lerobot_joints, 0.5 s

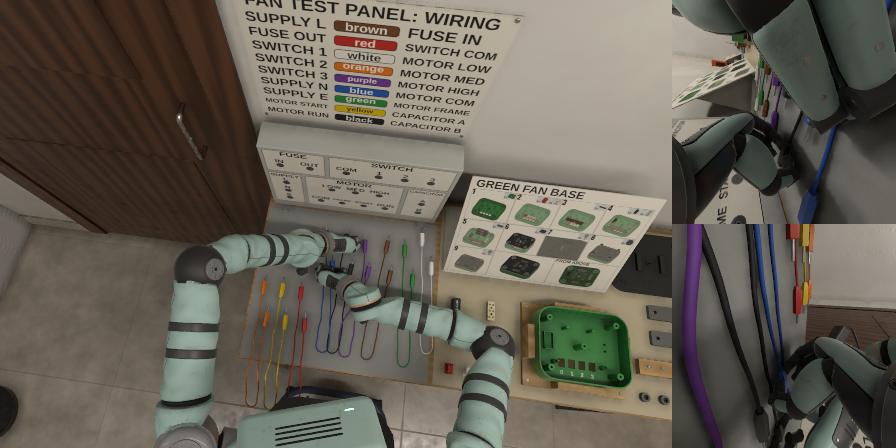R joints 71 36 -72 105 37 -54 11, 531 47 2, 69 0 -73, 1 100 0, 2, tips 14 28 90, 16 49 91, 5 36 61. L joints 114 35 -129 87 135 9 -69, 616 20 0, 57 0 -82, 0 100 0, 1, tips 14 -29 89, 16 -49 90, 6 -37 61. Torso joints 176. Base. Camera 223 -11 1146, 35 5 -93, 14 -99 0
{"right_j1.pos": 70.8, "right_j2.pos": 35.6, "right_j3.pos": -72.4, "right_j4.pos": 105.5, "right_j5.pos": 37.5, "right_j6.pos": -53.7, "right_j7.pos": 11.3, "right_grip.pos": 3, "right_thumb_x.pos": 14.5, "right_thumb_y.pos": 28.1, "right_thumb_z.pos": 89.9, "right_index_x.pos": 15.8, "right_index_y.pos": 49.2, "right_index_z.pos": 91.3, "right_middle_x.pos": 5.1, "right_middle_y.pos": 36.4, "right_middle_z.pos": 60.9, "left_j1.pos": 113.5, "left_j2.pos": 34.6, "left_j3.pos": -129.3, "left_j4.pos": 86.7, "left_j5.pos": 134.7, "left_j6.pos": 9.5, "left_j7.pos": -69.0, "left_grip.pos": 2, "left_thumb_x.pos": 14.4, "left_thumb_y.pos": -28.8, "left_thumb_z.pos": 89.2, "left_index_x.pos": 16.0, "left_index_y.pos": -49.0, "left_index_z.pos": 89.9, "left_middle_x.pos": 5.7, "left_middle_y.pos": -36.5, "left_middle_z.pos": 60.7, "t1.pos": 175.7, "forward.pos": 0.0, "left.pos": 0.0, "turn_left.pos": 0.0}

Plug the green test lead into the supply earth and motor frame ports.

{"right_j1.pos": 70.7, "right_j2.pos": 35.7, "right_j3.pos": -72.5, "right_j4.pos": 105.5, "right_j5.pos": 37.4, "right_j6.pos": -53.7, "right_j7.pos": 11.2, "right_grip.pos": 0, "right_thumb_x.pos": 17.3, "right_thumb_y.pos": 47.2, "right_thumb_z.pos": 78.3, "right_index_x.pos": 20.1, "right_index_y.pos": 30.0, "right_index_z.pos": 77.9, "right_middle_x.pos": 5.2, "right_middle_y.pos": 36.5, "right_middle_z.pos": 55.1, "left_j1.pos": 113.4, "left_j2.pos": 34.5, "left_j3.pos": -129.5, "left_j4.pos": 86.6, "left_j5.pos": 134.7, "left_j6.pos": 9.6, "left_j7.pos": -69.1, "left_grip.pos": 0, "left_thumb_x.pos": 17.4, "left_thumb_y.pos": -46.8, "left_thumb_z.pos": 79.2, "left_index_x.pos": 19.1, "left_index_y.pos": -32.0, "left_index_z.pos": 79.9, "left_middle_x.pos": 5.7, "left_middle_y.pos": -36.6, "left_middle_z.pos": 55.1, "t1.pos": 175.4, "forward.pos": -0.1, "left.pos": 0.1, "turn_left.pos": 0.0}
